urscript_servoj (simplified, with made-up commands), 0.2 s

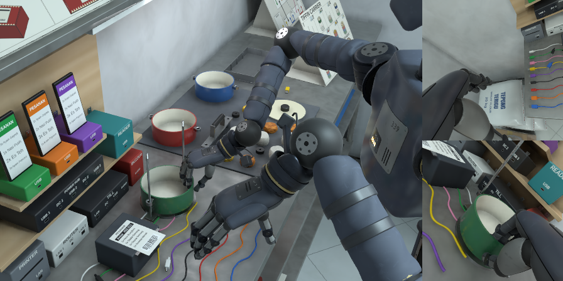R joints 72 65 -113 116 -5 -46 101, 514 -270 46, 28 4 -96, 96 7 29, 4, tips 15 34 124, 22 53 126, 5 53 124, -12 57 122, -27 69 109. L joints 75 61 -43 124 71 -102 51, 475 270 374, 0 0 -100, -100 0 0, 96, tips 15 12 123, 21 -106 124, 4 -106 125, -13 -107 122, -28 -104 102. Torso joints 788. Base. Camera 575 861 973, -8 -82 -56, -100 8 2
right: servoj([1.2504, 1.1329, -1.9790, 2.0203, -0.0945, -0.7991, 1.7690])
right: rq_move(243)
right: set_thumb([0.015, 0.034, 0.124])
right: set_index([0.022, 0.053, 0.126])
right: set_middle([0.005, 0.053, 0.124])
right: set_ring([-0.012, 0.057, 0.122])
right: set_little([-0.027, 0.069, 0.109])
left: servoj([1.3158, 1.0731, -0.7440, 2.1588, 1.2428, -1.7729, 0.8826])
left: rq_move(0)
left: set_thumb([0.015, 0.012, 0.123])
left: set_index([0.021, -0.106, 0.124])
left: set_middle([0.004, -0.106, 0.125])
left: set_ring([-0.013, -0.107, 0.122])
left: set_little([-0.028, -0.104, 0.102])
set_torso([0.788])
set_base([0.000, 0.000, 0.0000])

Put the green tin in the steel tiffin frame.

right: servoj([1.2574, 1.1292, -1.9824, 2.0187, -0.0768, -0.8013, 1.7555])
right: rq_move(196)
right: set_thumb([0.015, 0.025, 0.124])
right: set_index([0.022, 0.069, 0.127])
right: set_middle([0.005, 0.065, 0.125])
right: set_ring([-0.012, 0.066, 0.122])
right: set_little([-0.027, 0.078, 0.109])
